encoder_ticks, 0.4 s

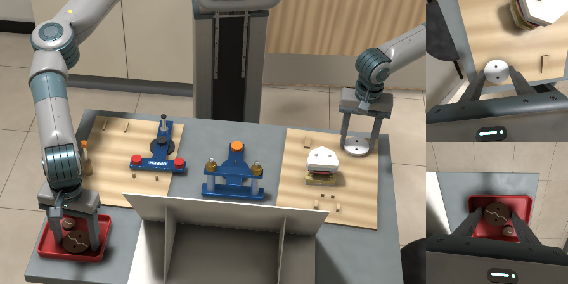R joints 77 38 -86 49 -95 80 -150, 754 -449 16, 0 0 -100, -32 -95 0, 80. L joints 84 55 -103 122 -103 76 -126, 492 281 30, 0 0 -100, -26 -97 0, 64. Torso joints 750. Base. Camera 1819 -236 1342, -72 7 -69, 8 100 1
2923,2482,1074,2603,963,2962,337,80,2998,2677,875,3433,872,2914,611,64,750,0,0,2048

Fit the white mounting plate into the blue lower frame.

2945,2497,1075,2637,964,2986,356,80,3020,2671,888,3448,897,2936,624,54,750,0,0,2048
